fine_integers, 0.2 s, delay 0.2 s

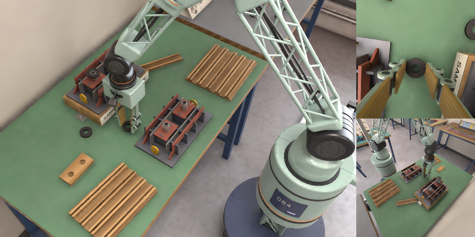R 257 -643 858, 0 0 -100, 0 -100 0, 46. Base. Camera 878 -60 2001, -52 -31 -80, -54 84 3
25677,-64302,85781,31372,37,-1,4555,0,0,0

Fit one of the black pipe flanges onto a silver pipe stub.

25367,-62832,92670,31398,36,-13,3588,9,-7,1
